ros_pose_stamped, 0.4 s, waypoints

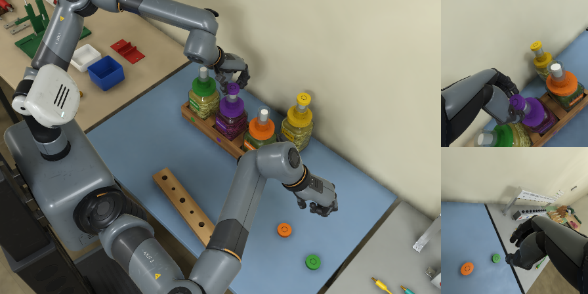R 500 -419 250, -1 0 -100, 71 -70 -1, 26, tips 17 26 124, 25 68 124, 6 68 125, -13 40 66. L 584 17 246, 1 0 -100, -100 0 -1, 38, tips 17 -18 124, 26 -71 125, 6 -73 125, -13 -40 67. Base. Camera -1 -706 1207, 35 47 -81, 81 -58 1
right_pose: {position: {x: 0.4997, y: -0.4193, z: 0.2503}, orientation: {x: -0.922, y: -0.387, z: 0.006, w: 0.003}}
right_gripper: {position: 0.0256}
right_thumb: {thumb_x: 0.0167, thumb_y: 0.0256, thumb_z: 0.1239}
right_index: {index_x: 0.0254, index_y: 0.0678, index_z: 0.1242}
right_middle: {middle_x: 0.0056, middle_y: 0.0677, middle_z: 0.1247}
right_ring: {ring_x: -0.0131, ring_y: 0.0398, ring_z: 0.0662}
left_pose: {position: {x: 0.5842, y: 0.0165, z: 0.2458}, orientation: {x: -0.708, y: 0.707, z: -0.004, w: 0.001}}
left_gripper: {position: 0.0380}
left_thumb: {thumb_x: 0.0166, thumb_y: -0.0178, thumb_z: 0.1238}
left_index: {index_x: 0.0257, index_y: -0.0714, index_z: 0.1249}
left_middle: {middle_x: 0.0056, middle_y: -0.0732, middle_z: 0.1249}
left_ring: {ring_x: -0.0131, ring_y: -0.0402, ring_z: 0.0666}
base: {forward: 0.0000, left: 0.0000, turn_left: 0.000}

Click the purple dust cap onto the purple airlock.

right_pose: {position: {x: 0.4998, y: -0.4192, z: 0.2502}, orientation: {x: -0.922, y: -0.387, z: 0.006, w: 0.003}}
right_thumb: {thumb_x: 0.0165, thumb_y: 0.0251, thumb_z: 0.1239}
right_index: {index_x: 0.0251, index_y: 0.0670, index_z: 0.1242}
right_ring: {ring_x: -0.0132, ring_y: 0.0406, ring_z: 0.0655}
left_pose: {position: {x: 0.5837, y: 0.0168, z: 0.2484}, orientation: {x: -0.708, y: 0.707, z: -0.004, w: 0.000}}
left_gripper: {position: 0.0208}
left_thumb: {thumb_x: 0.0172, thumb_y: -0.0257, thumb_z: 0.1224}
left_index: {index_x: 0.0258, index_y: -0.0694, index_z: 0.1244}
left_middle: {middle_x: 0.0056, middle_y: -0.0695, middle_z: 0.1235}
left_ring: {ring_x: -0.0131, ring_y: -0.0403, ring_z: 0.0621}
